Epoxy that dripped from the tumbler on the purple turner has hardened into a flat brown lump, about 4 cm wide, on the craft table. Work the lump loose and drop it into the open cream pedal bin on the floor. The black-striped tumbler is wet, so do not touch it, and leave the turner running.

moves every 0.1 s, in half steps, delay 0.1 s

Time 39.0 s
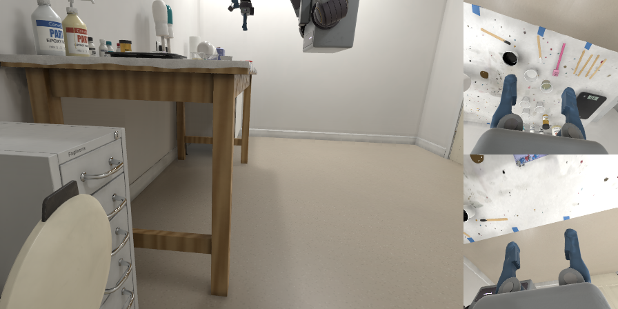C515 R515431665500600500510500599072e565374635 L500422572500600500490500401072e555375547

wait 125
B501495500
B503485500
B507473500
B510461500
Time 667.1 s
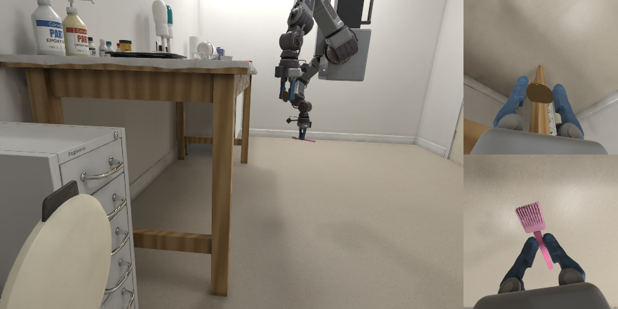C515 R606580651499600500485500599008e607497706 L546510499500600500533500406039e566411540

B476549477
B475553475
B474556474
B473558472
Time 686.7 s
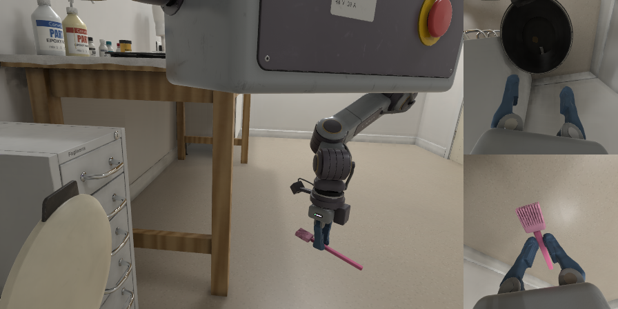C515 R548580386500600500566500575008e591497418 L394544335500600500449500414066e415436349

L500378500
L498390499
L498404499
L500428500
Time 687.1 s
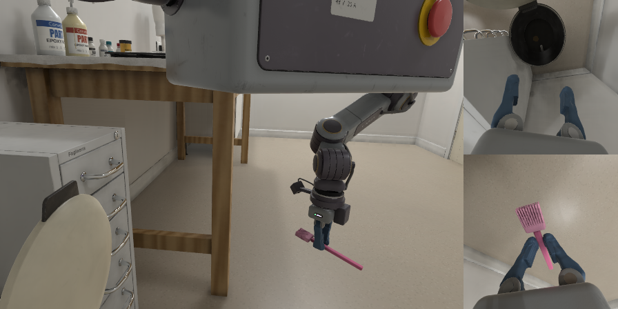C515 R548580386500600500566500575008e591497418 L394523335500600500449500414066e426420347

L500452500
L500474500
hold
hold
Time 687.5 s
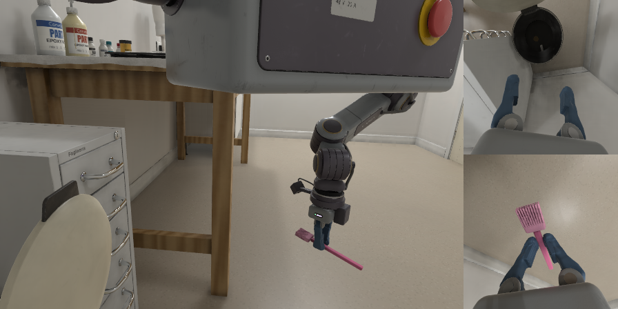C515 R548580386500600500566500575008e591497418 L394515335500600500449500414066e432413345

hold
hold
hold
hold
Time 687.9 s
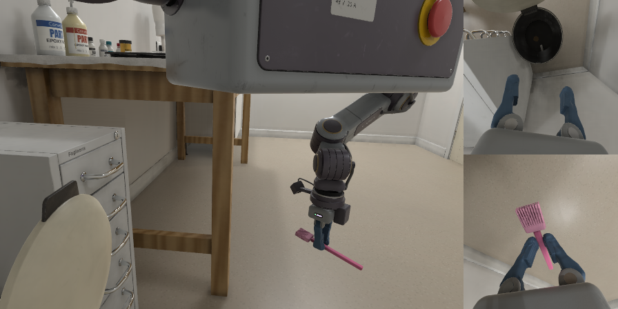C515 R548580386500600500566500575008e591497418 L394515335500600500449500414066e432413345

hold
hold
R500498500
R500492500e500492500 L500492500e501494507
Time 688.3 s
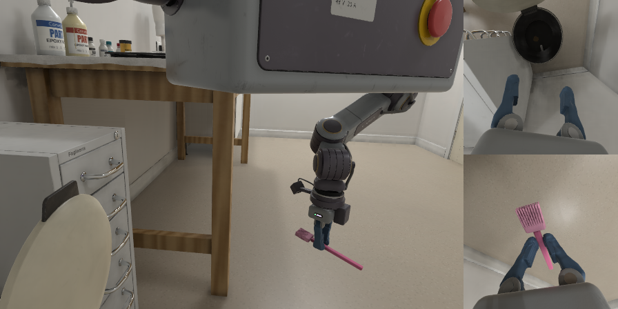C515 R548580386500600500566500575008e591497418 L394515335500600500449500414066e432413345

R500478500e500478500 L500478500e501480507
R500462500e500460500 L499460502e500462504
R500446500e499448502 L499446502e503448499
R500436500e499444502 L499436502e505442498
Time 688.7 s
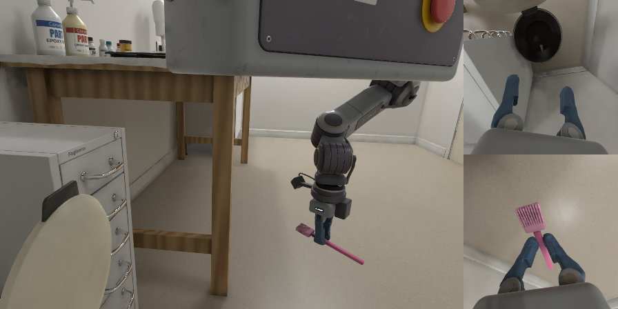C515 R548575386500600500566500575008e591493418 L394511335500600500449500414066e433410345

R500436500e499444502 L500436500e507442499
R500442500e499446502 L500442500e503444499
R500448500e497448501 L500448500e500448500
R500450500e498450499 L500452500e498450499
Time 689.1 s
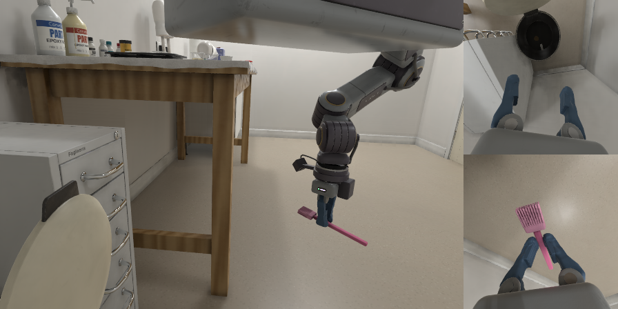C515 R548564386500600500566500575008e591484419 L394500335500600500449500414066e434400345

R500448500e500450500 L500450500e500450500
R500450500e500450500 L500450500e500450500
R500450500e500450500 L500450500e500450500
R500452500e500450500 L500450500e500450500
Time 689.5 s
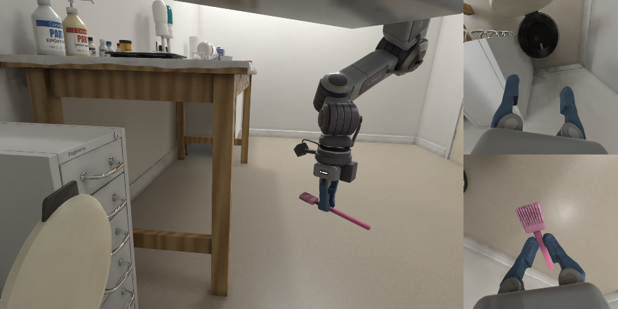C515 R548556386500600500566500575008e591475419 L394491335500600500449500414066e434391345

R500454500e501452498 L500454500e497452501
R500464500e502454496 L500464500e490458502
L500480500
hold
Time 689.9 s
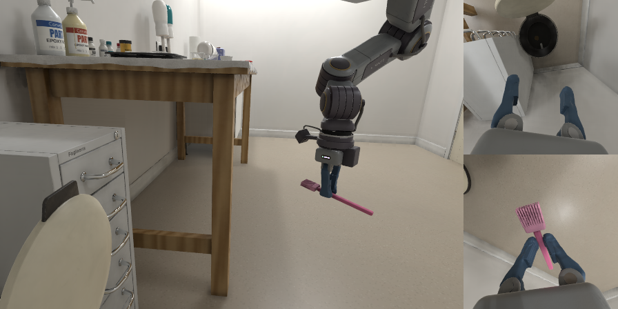C515 R548548386500600500566500575008e591466418 L394484335500600500449500414066e433383345

R500498500
hold
hold
hold
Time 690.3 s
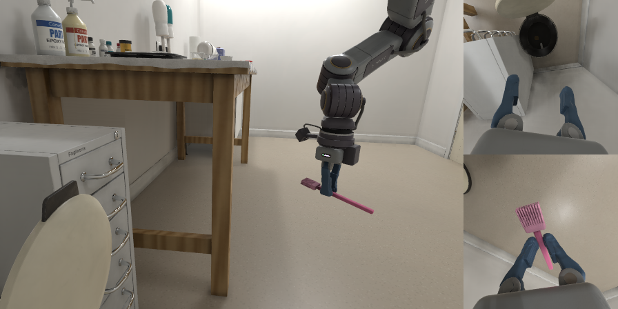C515 R548548386500600500566500575008e591465418 L394483335500600500449500414066e432382345

hold
hold
B500499500
B498495502
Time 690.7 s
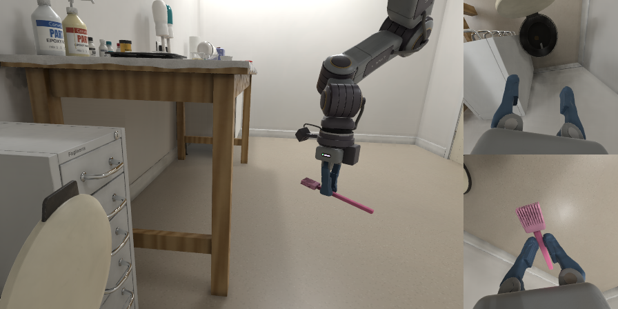C515 R548548386500600500566500575008e591465418 L394483335500600500449500414066e432382345

B495486507
B491475512
B488464516
L506502501 B485454520
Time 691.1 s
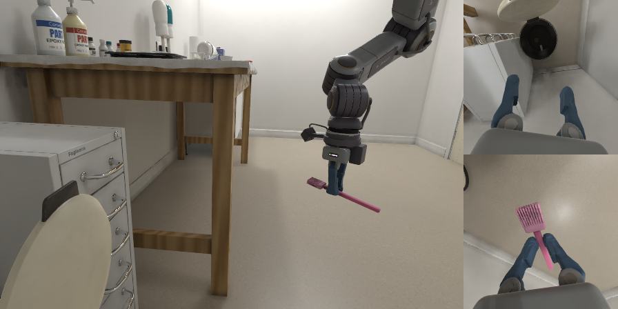C515 R554548388500600500564500577008e595465420 L401483334500600500451500413066e438382345

B482447524
B480441527
B479437529
B479434530
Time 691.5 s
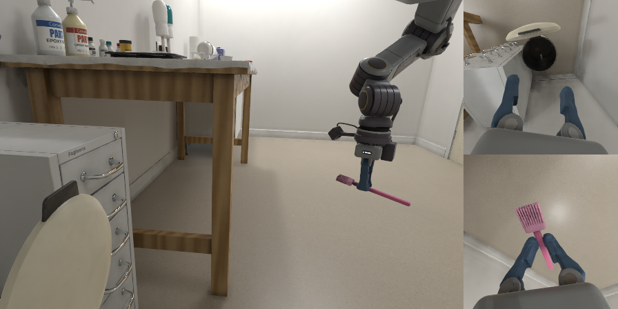C515 R573548395500600500559500581008e610465429 L425483330500600500457500410066e459382344

B479433531
B479434530
B479437529
B481442526
